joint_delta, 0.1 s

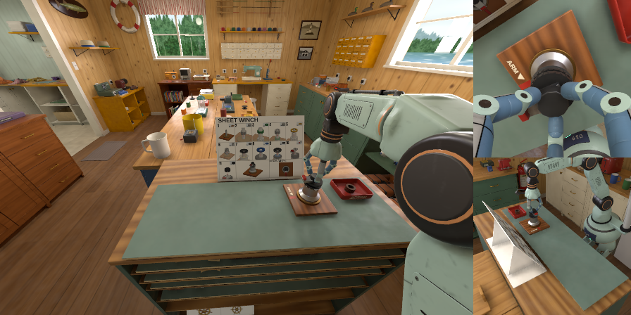R joints 12 15 74 2 79 135, 501 -104 142, 1 0 -100, -84 -54 0, 30, tips 0 -22 146, 23 6 146, -18 15 146. Torso joints 155. Base. Head -2 34. Camera 70 207 523, 82 -3 -57, -4 -100 0

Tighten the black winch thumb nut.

R500500500499500505505t500496500i503503500m496502500 B500500500
